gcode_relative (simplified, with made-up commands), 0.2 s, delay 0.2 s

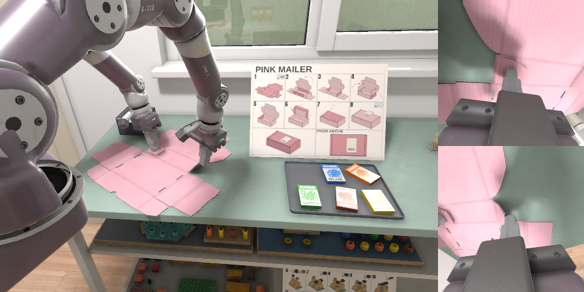R 531 -135 56, 6 21 -98, -16 -96 -22, 0. L 572 92 20, 1 -21 -98, -16 -97 20, 0. Base. Camera -47 -510 524, 74 42 -52, 47 -88 -4

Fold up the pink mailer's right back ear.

T1 G91 G1 X3.5 Y19.8 Z-3.7 A0.0 B-0.1 C-0.1 S0.0
